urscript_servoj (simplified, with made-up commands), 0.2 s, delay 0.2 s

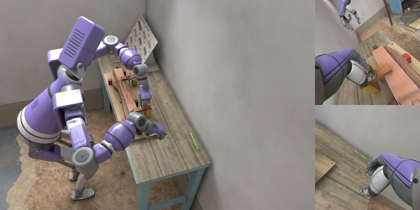R joints 123 94 -79 124 77 -68 33, 453 -371 972, 0 0 -100, 100 -1 0, 44, tips 15 17 124, 24 76 125, 6 76 125, -10 40 66. L joints 126 26 -96 98 106 -49 -23, 484 -65 910, 1 -2 -100, -3 100 -2, 0, tips 24 -36 123, 23 -62 128, 5 -35 116, -10 -43 56. Torso joints 345. Base. Camera 110 -1161 2107, 27 64 -72, 94 -32 7
right: servoj([2.1543, 1.6360, -1.3860, 2.1650, 1.3422, -1.1857, 0.5830])
right: rq_move(138)
right: set_thumb([0.015, 0.017, 0.124])
right: set_index([0.024, 0.076, 0.125])
right: set_middle([0.006, 0.076, 0.125])
right: set_ring([-0.010, 0.040, 0.066])
left: servoj([2.2028, 0.4581, -1.6792, 1.7033, 1.8558, -0.8577, -0.3992])
left: rq_move(255)
left: set_thumb([0.024, -0.036, 0.123])
left: set_index([0.023, -0.062, 0.128])
left: set_middle([0.005, -0.035, 0.116])
left: set_ring([-0.010, -0.043, 0.056])
set_torso([0.345])
set_base([0.000, 0.000, 0.0000])

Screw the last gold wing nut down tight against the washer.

right: servoj([2.1558, 1.6387, -1.3844, 2.1695, 1.3427, -1.1880, 0.5846])
right: set_ring([-0.010, 0.041, 0.065])
left: servoj([2.1627, 0.4305, -1.6250, 1.6360, 1.9472, -0.9669, -0.6181])
left: set_thumb([0.012, -0.074, 0.104])
left: set_index([0.016, -0.029, 0.114])
left: set_middle([0.004, -0.032, 0.115])
left: set_ring([-0.010, -0.042, 0.057])
